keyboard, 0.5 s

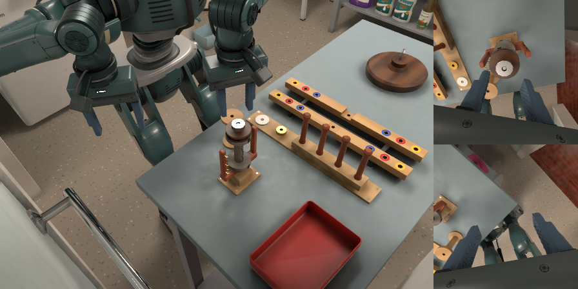R -220 485 484, 1 100 0, -99 1 -14, 74. L 10 491 530, 0 100 0, -96 0 -28, 45. Base. Camera 736, -4 75 66, 100 6 0

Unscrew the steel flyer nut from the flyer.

L> d4 f35 s2 e15
